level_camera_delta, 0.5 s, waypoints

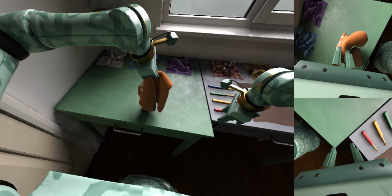R 316 380 206, 3 98 18, 62 -16 77, 41. L 35 267 330, 35 87 35, 0 38 -93, 10. Base. Head 8 52. Camera 1265, 0 79 61, 100 0 0

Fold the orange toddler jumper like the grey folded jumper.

R500499499 L500499499500500500495 B500500500 E500499
